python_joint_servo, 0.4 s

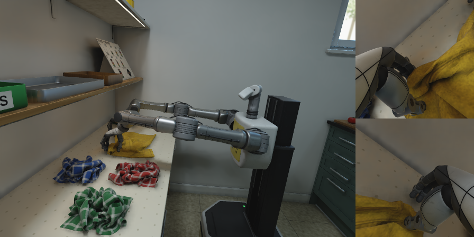R joints 92 25 -66 17 -107 52 -164, 937 -154 825, 14 -1 -99, 99 -5 14, 40, tips 14 23 134, 25 79 136, 6 79 136, -12 79 131. L joints 97 39 -91 47 -84 51 -159, 856 119 827, 3 -1 -100, -99 16 -3, 50, tips 13 -18 134, 25 -84 136, 6 -84 135, -11 -84 132. Torso joints 459. Base. Camera 498 1158 1313, 0 -97 -26, -100 -2 7
right.servo_j([1.599, 0.441, -1.151, 0.293, -1.871, 0.900, -2.861])
right.gripper.move(0.040)
right.move_thumb(0.014, 0.023, 0.134)
right.move_index(0.025, 0.079, 0.136)
right.move_middle(0.006, 0.079, 0.136)
right.move_ring(-0.012, 0.079, 0.131)
left.servo_j([1.695, 0.681, -1.591, 0.815, -1.463, 0.888, -2.771])
left.gripper.move(0.050)
left.move_thumb(0.013, -0.018, 0.134)
left.move_index(0.025, -0.084, 0.136)
left.move_middle(0.006, -0.084, 0.135)
left.move_ring(-0.011, -0.084, 0.132)
torso.move(0.459)
base.move(0.000, 0.000, 0.000)

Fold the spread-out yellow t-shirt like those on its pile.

right.servo_j([1.607, 0.494, -1.176, 0.400, -1.893, 0.910, -2.786])
right.gripper.move(0.046)
right.move_thumb(0.013, 0.019, 0.134)
right.move_index(0.025, 0.083, 0.136)
right.move_middle(0.006, 0.083, 0.136)
right.move_ring(-0.012, 0.084, 0.131)
left.servo_j([1.723, 0.710, -1.592, 0.860, -1.483, 0.878, -2.737])
left.gripper.move(0.056)
left.move_thumb(0.012, -0.014, 0.134)
left.move_index(0.025, -0.088, 0.136)
left.move_middle(0.006, -0.089, 0.135)
left.move_ring(-0.011, -0.088, 0.132)
